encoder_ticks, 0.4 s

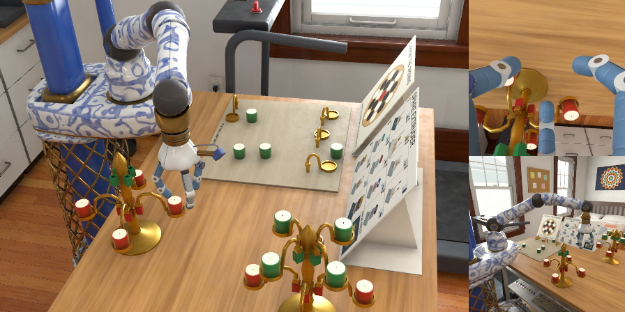R joints 35 58 -46 56 38 79 41, 405 -496 210, -1 0 -100, -41 -91 0, 59, tips 0 -38 147, 32 19 147, -32 19 147. Torso joints 575. Base. Camera 832 -1457 1050, -24 78 -58, 97 25 -6
2448,2705,1519,2685,2484,2950,2518,59,0,-38,147,32,19,147,-32,19,147,575,0,0,2048

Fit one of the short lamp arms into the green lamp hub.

2287,2649,1550,2837,2454,2856,2451,60,0,-38,147,32,18,147,-33,19,147,575,0,0,2048
